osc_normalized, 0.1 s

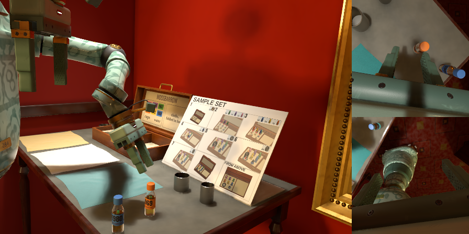R 352 -213 1159, 0 0 -100, 0 -100 0, 110. L 495 43 923, 48 -14 -86, -29 -96 -1, 41. Base. Camera 557 -681 1200, 2 98 -19, 100 -1 5

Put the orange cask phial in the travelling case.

[0.000, 0.000, 0.000, 0.000, 0.000, 0.000, -1.00, 0.005, -0.056, -0.007, 0.001, 0.002, -0.006, 0.26, 0.000, 0.000, 0.000]
